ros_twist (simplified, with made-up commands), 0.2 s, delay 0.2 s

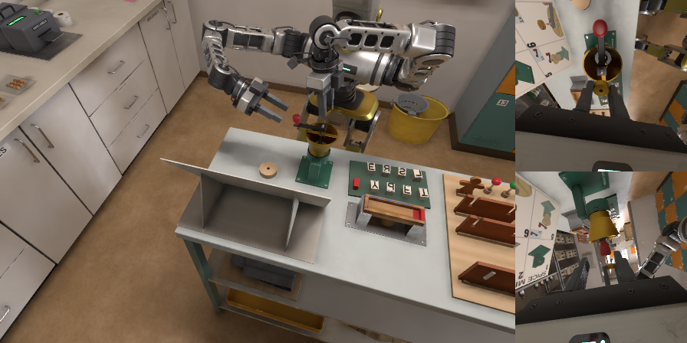R 446 -66 1103, -12 92 -37, -99 -12 1, 46. L 420 59 1149, 3 19 -98, -99 13 0, 27. Base. Camera 1098 236 1713, -54 -32 -78, -49 87 -2

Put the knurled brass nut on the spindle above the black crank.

right_twist: {linear: {x: -0.032, y: 0.065, z: -0.022}, angular: {x: -0.06, y: 0.03, z: -0.15}}
right_gripper: {position: 0.045}
left_twist: {linear: {x: 0.000, y: 0.000, z: 0.000}, angular: {x: 0.00, y: 0.00, z: 0.00}}
left_gripper: {position: 0.000}
cmd_vel: {linear: {x: 0.000, y: 0.000}, angular: {z: 0.00}}
